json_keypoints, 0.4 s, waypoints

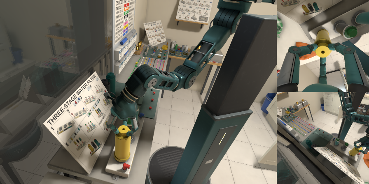R -132 541 204, 0 0 -100, 8 -100 0, 36, tips 0 -26 151, 22 13 151, -24 14 152. Base. Camera -564 665 697, 77 -30 -56, -31 -95 9
{"arm": {"points": [-132.1, 540.6, 324.0, -134.5, 568.5, 204.1, -130.0, 513.1, 204.0], "thumb": [0.0, -25.9, 151.3], "index": [21.7, 12.5, 151.3], "middle": [-23.6, 13.6, 152.1]}, "base": [0.0, 0.0, 0.000]}

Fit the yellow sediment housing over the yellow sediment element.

{"arm": {"points": [-132.3, 540.5, 323.4, -118.6, 554.3, 203.4, -145.6, 526.7, 203.3], "thumb": [0.0, -15.2, 146.7], "index": [7.7, 4.3, 144.4], "middle": [-8.2, 4.6, 144.7]}, "base": [0.3, 0.0, 0.000]}
